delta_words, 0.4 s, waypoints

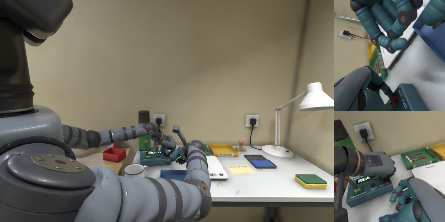R 9 378 706, -68 68 27, 42 6 91, 14, tips 17 26 107, 17 68 108, 6 43 74, -10 40 66, -21 39 60. L 6 414 845, -9 87 49, -98 0 -17, 1, tips 15 -34 124, 17 -54 125, 7 -45 63, -10 -43 56, -22 -42 51. Camera 471, 0 20 98, 100 0 0

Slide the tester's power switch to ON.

R right 0 open 1t500500500i500500500m500500500r500500500l500500500 L down 1 tipaway 0 open 2t500501500i500498500m500500500r500501500l500501501
